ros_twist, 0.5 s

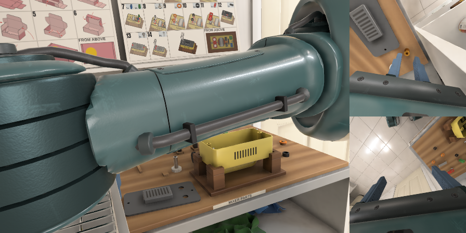R 416 -27 1236, 0 0 -100, 0 100 0, 110. L 116 570 948, -1 0 -100, -97 26 1, 28. Base. Camera -270 352 1213, 95 18 -25, 16 -98 -9

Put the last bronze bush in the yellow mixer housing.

right_twist: {linear: {x: 0.000, y: 0.000, z: 0.000}, angular: {x: 0.00, y: 0.00, z: 0.00}}
right_gripper: {position: 0.110}
left_twist: {linear: {x: 0.004, y: -0.001, z: -0.034}, angular: {x: 0.00, y: 0.00, z: 0.00}}
left_gripper: {position: 0.028}
cmd_vel: {linear: {x: 0.000, y: 0.000}, angular: {z: 0.000}}
